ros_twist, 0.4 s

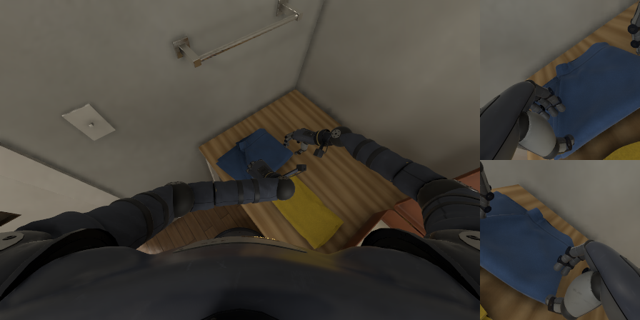R 530 -237 886, -2 17 -99, 68 72 11, 38, tips 15 20 124, 23 74 125, 6 73 125, -10 40 66, -21 39 59. L 412 -92 879, 16 -3 -99, -82 -56 -12, 38, tips 15 -21 124, 21 -74 126, 4 -74 125, -13 -74 122, -28 -76 109. Base. Head 0 63. Camera 114 -1 1588, 45 0 -89, 0 -100 0

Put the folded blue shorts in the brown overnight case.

right_twist: {linear: {x: 0.006, y: 0.010, z: -0.026}, angular: {x: -0.01, y: -0.01, z: 0.03}}
right_gripper: {position: 0.038}
right_thumb: {thumb_x: 0.000, thumb_y: 0.000, thumb_z: 0.000}
right_index: {index_x: 0.000, index_y: 0.000, index_z: 0.000}
right_middle: {middle_x: 0.000, middle_y: 0.000, middle_z: 0.000}
right_ring: {ring_x: 0.000, ring_y: 0.000, ring_z: 0.000}
right_little: {little_x: 0.000, little_y: 0.000, little_z: 0.000}
left_twist: {linear: {x: -0.006, y: -0.004, z: -0.010}, angular: {x: -0.01, y: 0.00, z: 0.05}}
left_gripper: {position: 0.038}
left_thumb: {thumb_x: 0.000, thumb_y: 0.000, thumb_z: 0.000}
left_index: {index_x: 0.000, index_y: 0.000, index_z: 0.000}
left_middle: {middle_x: 0.000, middle_y: 0.000, middle_z: 0.000}
left_ring: {ring_x: 0.000, ring_y: 0.000, ring_z: 0.000}
left_little: {little_x: 0.000, little_y: 0.000, little_z: 0.000}
cmd_vel: {linear: {x: 0.000, y: 0.000}, angular: {z: 0.000}}
head: {pan: 0.00, tilt: 0.00}
